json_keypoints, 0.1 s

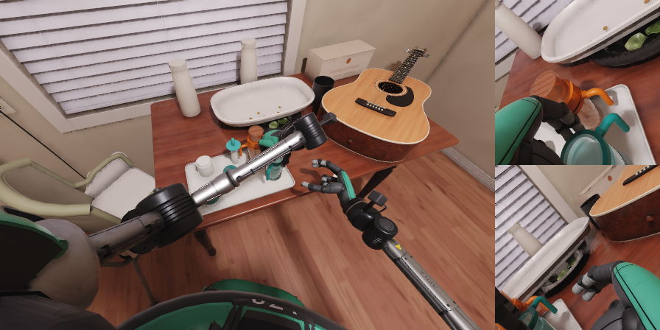R 481 -96 839, 32 92 -24, 94 -34 0, 73, tips 15 3 125, 24 90 126, 6 91 125, -10 40 66, -21 39 60. L 527 21 841, -1 0 -100, -67 -74 0, 57, tips 16 -9 124, 24 -82 125, 6 -81 125, -10 -43 55, -22 -42 51. Base. Head 12 48. Camera 113 16 1330, 59 14 -80, 21 -98 -2
{"right": {"points": [442.4, -205.4, 867.3, 437.7, -80.0, 838.8, 525.0, -111.1, 838.5], "thumb": [15.1, 2.8, 124.6], "index": [23.6, 90.4, 125.6], "middle": [6.3, 90.6, 125.3], "ring": [-10.0, 40.2, 66.3], "little": [-21.0, 38.9, 59.6]}, "left": {"points": [527.4, 21.0, 960.6, 500.7, -7.5, 840.7, 552.8, 49.4, 840.4], "thumb": [16.1, -9.1, 124.1], "index": [24.1, -81.5, 125.5], "middle": [6.0, -80.9, 125.4], "ring": [-10.1, -43.3, 55.5], "little": [-22.2, -41.7, 50.6]}, "base": [0.0, 0.0, 0.000], "head": [0.209, 0.837]}

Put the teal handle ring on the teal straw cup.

{"right": {"points": [442.4, -205.4, 867.3, 437.5, -80.0, 838.7, 525.2, -111.2, 838.5], "thumb": [15.3, 3.2, 124.5], "middle": [7.0, 90.9, 125.3], "ring": [-10.1, 39.8, 65.6], "little": [-20.7, 38.9, 59.7]}, "left": {"points": [526.6, 20.7, 949.2, 505.0, -2.3, 829.4, 546.9, 43.7, 829.1], "thumb": [17.1, -23.9, 122.7], "index": [23.0, -73.9, 125.0], "middle": [6.0, -73.4, 124.1], "ring": [-10.2, -43.5, 55.3], "little": [-21.8, -41.7, 50.5]}}
